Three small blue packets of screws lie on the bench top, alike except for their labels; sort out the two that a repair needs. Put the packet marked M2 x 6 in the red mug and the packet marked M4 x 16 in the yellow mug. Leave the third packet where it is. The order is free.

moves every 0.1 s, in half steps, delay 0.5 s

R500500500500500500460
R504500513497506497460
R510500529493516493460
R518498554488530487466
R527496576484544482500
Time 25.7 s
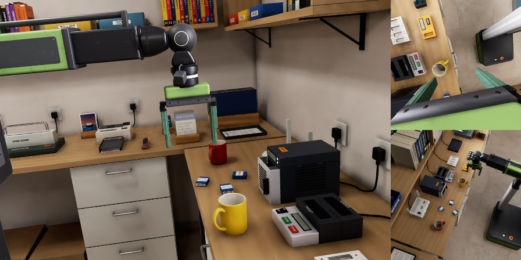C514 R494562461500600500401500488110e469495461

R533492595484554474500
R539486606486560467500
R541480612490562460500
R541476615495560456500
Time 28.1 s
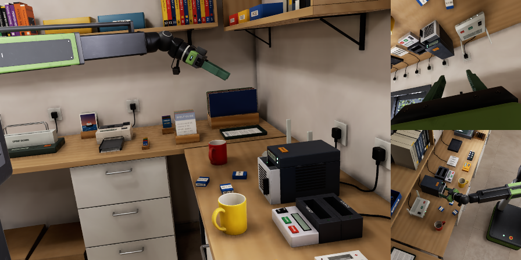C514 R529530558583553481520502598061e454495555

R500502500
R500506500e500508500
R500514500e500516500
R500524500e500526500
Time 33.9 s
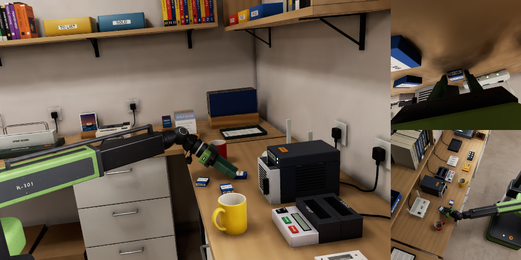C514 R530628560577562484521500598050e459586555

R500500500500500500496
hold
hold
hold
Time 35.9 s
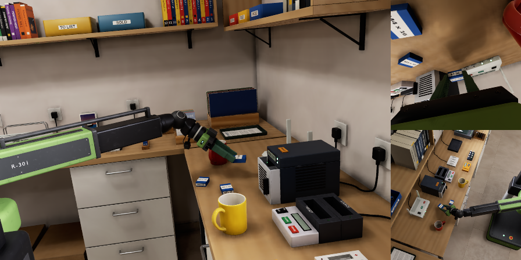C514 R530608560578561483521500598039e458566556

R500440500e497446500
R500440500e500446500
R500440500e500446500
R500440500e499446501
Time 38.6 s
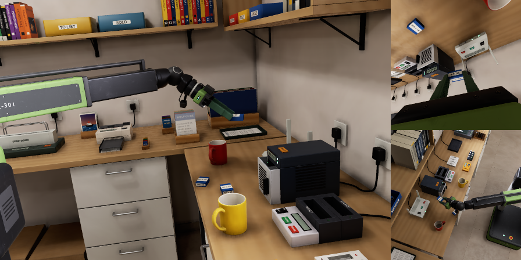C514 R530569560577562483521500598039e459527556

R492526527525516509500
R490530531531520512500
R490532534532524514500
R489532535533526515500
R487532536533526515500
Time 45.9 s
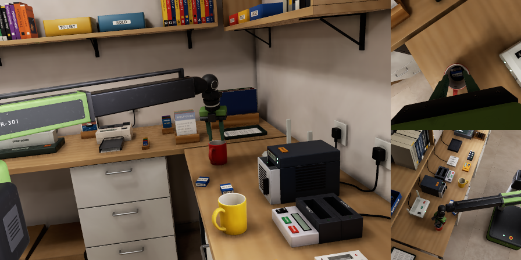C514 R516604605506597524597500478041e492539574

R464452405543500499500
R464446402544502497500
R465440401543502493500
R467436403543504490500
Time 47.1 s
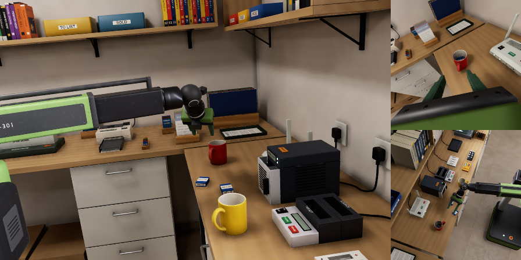C514 R500582563515564576597505477060e465539501

R498488489506502497500
hold
hold
hold
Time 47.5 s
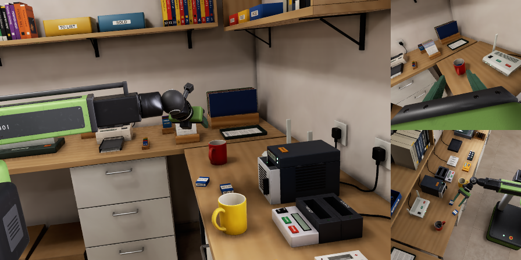C514 R496569548526545585595500470060e454539486

R500500500
R500502500
R500510500e499510499
R500520500e499522499
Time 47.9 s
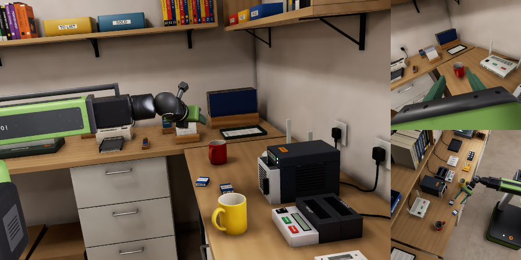C514 R495568547528543586595500469060e452539484

R500534500e499536499
R500546500e499544501
R500556500e500552503
R500566500e501554504
R500566503e501554504
R500564503e500554503
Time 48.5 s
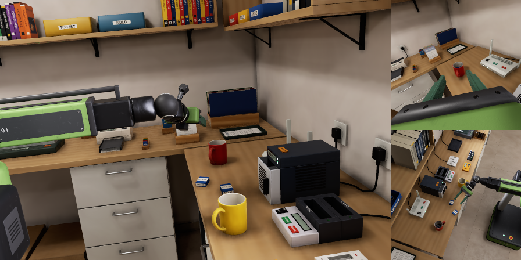C514 R495571547528543586595500469060e453542484

R500560500e499554501
R500558500e499554499
R500560500e500554500
R500558500e499554501
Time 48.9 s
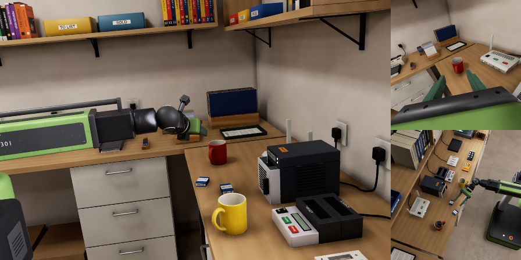C514 R495581547527544585595500469060e453552484

R500558500e500554500
R500556500e499554499
R500558500e500554500
R500560500e499554501
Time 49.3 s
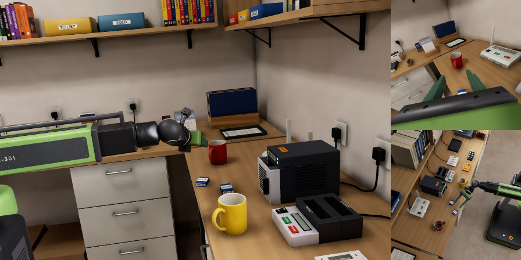C514 R495591547527544585595500469060e453562484

R500560500e499554501
R500558500e499554501
R500558500e499554501
R500556500e500554500
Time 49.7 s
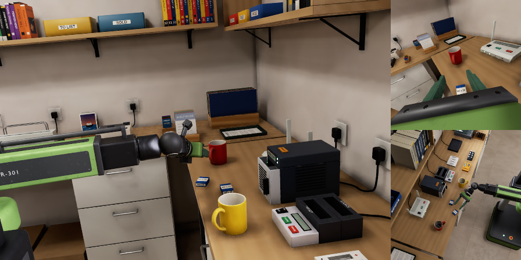C514 R495601547527544585595500469060e453572484

R500554500e499554499
R500546500e497554497
R500536500e497542497
R500522500e499526499
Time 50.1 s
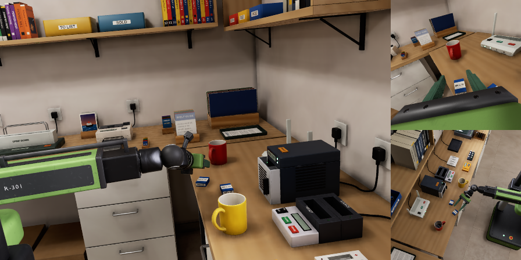C514 R495611547527544585595500469060e453582484

hold
hold
hold
R500506503497500500500
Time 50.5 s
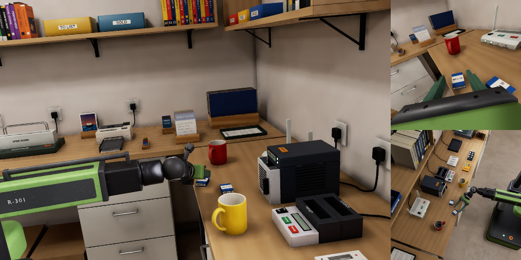C514 R495621547528543586595500469060e453591484

R501512504493500501500
R503522506490500504500
R503528506487500504494
R501528504487500504500
R501522504489502502494
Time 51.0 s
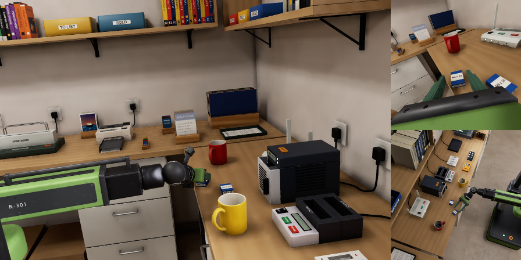C514 R495621547528543586595500469060e453592484

R500514503493500501495
hold
R500502500499500501500
R500500500499500501494
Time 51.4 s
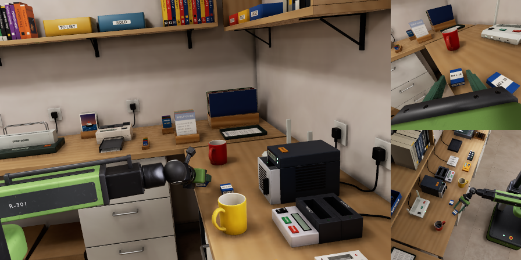C514 R496625548527549583595500470054e454592486

R500500500
R500500500500500500494
hold
R500500500500500500496
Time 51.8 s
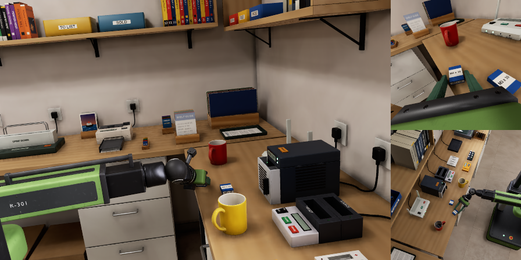C514 R496627548526552581595499469049e454592487

hold
hold
hold
R500498500
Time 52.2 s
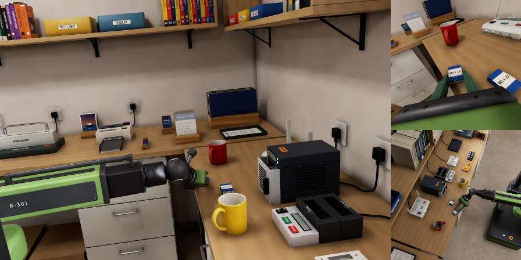C514 R496627548526552581595500469039e454592487

R500492500e500492500
R500482500e499482501
R500470500e499468501
R499458501e499458501
R499448501e500452500
R501440501e499448499
R501432501e499446496
R500434500e499446496
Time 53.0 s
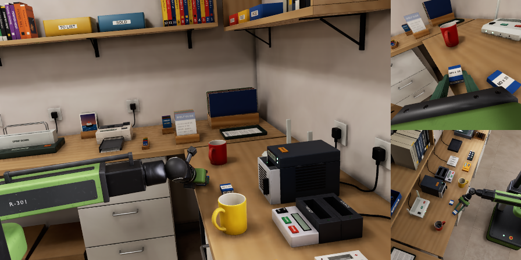C514 R496624548526552581595500469039e454590487

R500438500e497446497
R500440500e499446499
R500442500e499446499
R500442500e499446499
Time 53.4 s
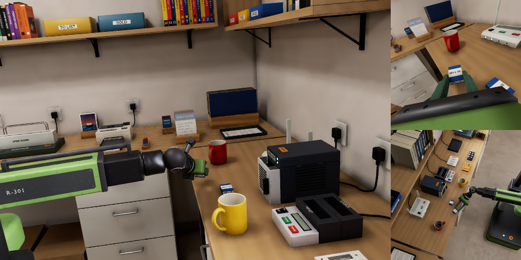C514 R496615548526551582595500469039e454580487

R500442500e499446499
R500442500e499446499
R499442501e497446500
R499438501e499446499
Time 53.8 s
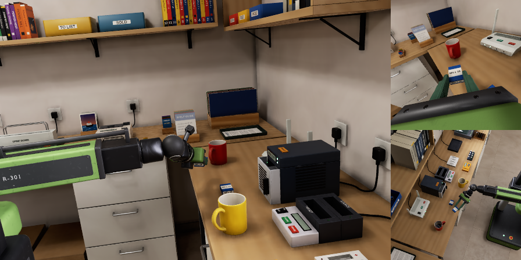C514 R496604548527551582595500469039e454570487

R500438500e499446499
R500440500e499446499
R500442500e500446500
R500442500e500446500
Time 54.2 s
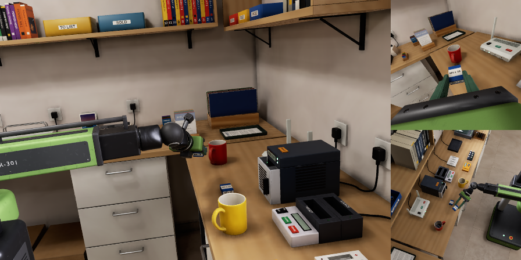C514 R496595548527551582595500469039e454560487

R500440500e500446500
R500442500e500446500
R500442500e500446500
R500442503e500446500
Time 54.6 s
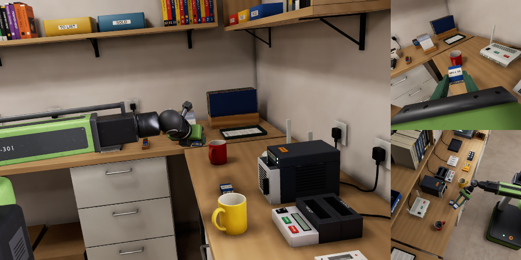C514 R496584548527551582595500469039e454550487

R500440503e500446500
R500444500e499446501
R500452500e500446503
R500464500e500458503
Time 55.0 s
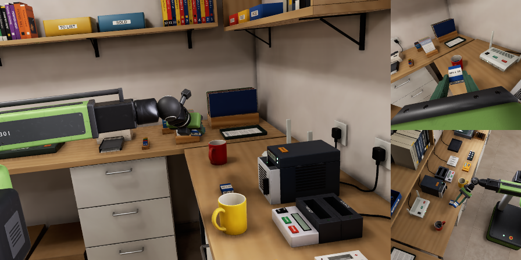C514 R496575548527551582595500469039e454540487

R500476500e500474503
hold
R500496500
hold
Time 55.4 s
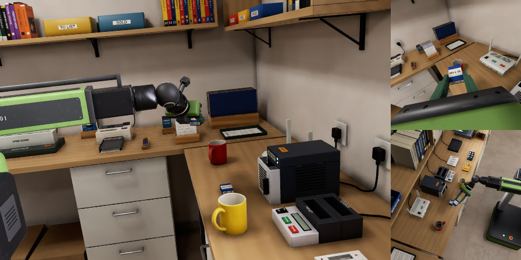C514 R496565548526552581595500469039e454530487

hold
R505512485494500500500
R511524465486498499500
R519542438476496498500
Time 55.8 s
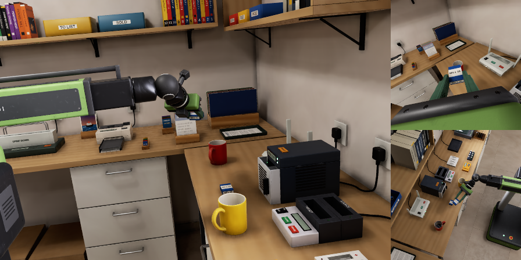C514 R496562548526552581595500469039e454527487

R526554419469494499500
R529564402463494499500
R531568392459492500500
R533568385456492503500
R534566384455492504500
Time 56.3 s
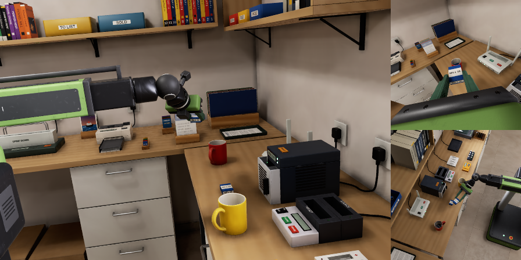C514 R498566542526558578596497471039e456527485

R535562382453492505500
R534556384454490507500
R534550381454490510500
R533544382456492511500
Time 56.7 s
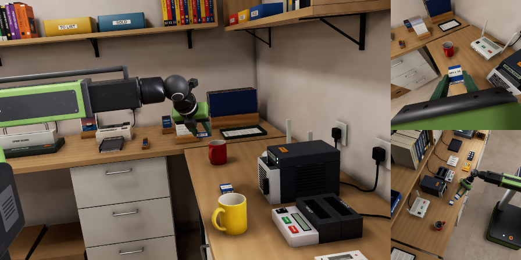C514 R503577524522574563597491477039e463527478

R534538381454492512500
R533530382454492512500
R531522387457492513500
R528514395463494513500
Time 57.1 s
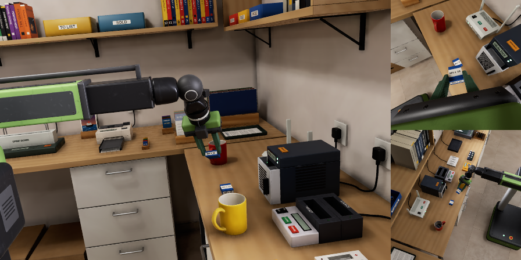C514 R509587502516590542598490485039e473527472

R523508413468496510500
R518504434476498509500
R511502462
R505500485491500503500
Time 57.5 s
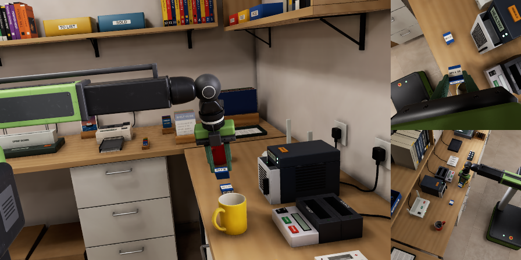C514 R515593479506599514600495493039e485527468

hold
R499500501
hold
R500502500
